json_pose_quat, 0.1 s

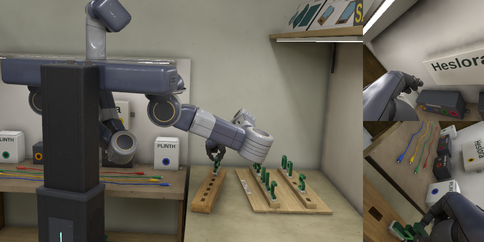R 512 -284 989, 48 4 -88, -6 100 1, 2, tips 15 33 124, 16 57 126, 7 44 66, -10 42 59, -22 41 53. L 387 228 1182, 34 20 -92, -53 -77 -36, 96, tips 15 12 123, 21 -106 124, 4 -106 125, -13 -107 122, -28 -104 102. Base. Camera -1126 -644 1462, 94 29 -19, 30 -95 3
{"right": {"position": [0.512, -0.284, 0.989], "rotation": [0.249, -0.029, 0.968, 0.012], "gripper": 0.002, "thumb": [0.015, 0.033, 0.124], "index": [0.016, 0.057, 0.126], "middle": [0.007, 0.044, 0.066], "ring": [-0.010, 0.042, 0.059], "little": [-0.022, 0.041, 0.053]}, "left": {"position": [0.387, 0.228, 1.182], "rotation": [0.149, -0.932, 0.304, -0.133], "gripper": 0.096, "thumb": [0.015, 0.012, 0.123], "index": [0.021, -0.106, 0.124], "middle": [0.004, -0.106, 0.125], "ring": [-0.013, -0.107, 0.122], "little": [-0.028, -0.104, 0.102]}, "base": [0.000, 0.000, 0.000]}

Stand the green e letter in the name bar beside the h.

{"right": {"position": [0.511, -0.285, 0.992], "rotation": [0.248, -0.030, 0.968, 0.012], "gripper": 0.006, "thumb": [0.015, 0.030, 0.124], "index": [0.016, 0.060, 0.126], "ring": [-0.010, 0.041, 0.059], "little": [-0.021, 0.041, 0.053]}}
